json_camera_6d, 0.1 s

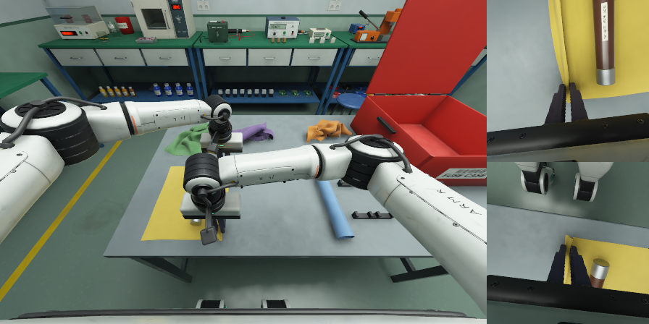R -71 194 479, 0 67 75, -100 0 0, 11. L -67 33 624, 1 67 74, -100 1 0, 10. Base. Head 0 48. Camera 1299, 0 -67 -74
{"right": {"position": [-0.071, 0.194, 0.479], "rotation": [0.000, 0.746, -0.666, -1.000, 0.001, 0.001], "gripper": 0.011}, "left": {"position": [-0.067, 0.033, 0.624], "rotation": [0.002, 0.742, -0.671, -1.000, 0.005, 0.002], "gripper": 0.010}, "base": [0.000, 0.000, 0.000], "head": [-0.002, 0.839]}

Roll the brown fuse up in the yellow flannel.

{"right": {"position": [-0.075, 0.196, 0.480], "rotation": [0.000, 0.746, -0.666, -1.000, 0.000, 0.000], "gripper": 0.006}, "left": {"position": [-0.072, 0.034, 0.625], "rotation": [0.002, 0.741, -0.671, -1.000, -0.001, -0.004], "gripper": 0.005}, "base": [0.000, 0.000, 0.000], "head": [-0.003, 0.839]}
